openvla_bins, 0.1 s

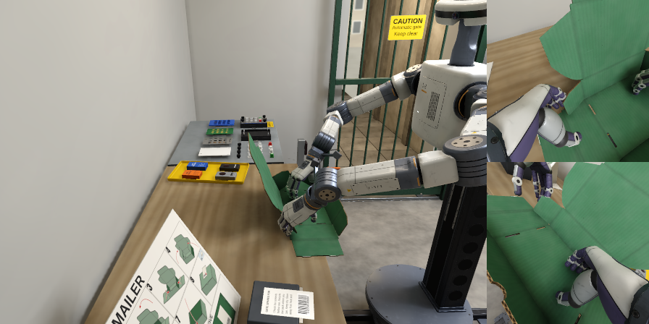R 231 132 1278, 6 96 28, -90 17 -40, 54, tips 14 12 124, 21 81 125, 4 81 125, -13 81 122, -27 84 109. L 180 188 1053, 30 60 74, 95 -21 -21, 66, tips 15 -7 124, 20 -88 125, 4 -87 125, -12 -88 122, -28 -90 109. Base. Camera 1528, -3 -91 -42

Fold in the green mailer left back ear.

128 128 128 128 128 128 147 128 128 128 128 128 128 128 128 128 128 128 128 128 128 128 135 124 132 123 125 130 174 128 128 128 129 129 128 128 128 128 128 128 128 128 128 128 128 128 128
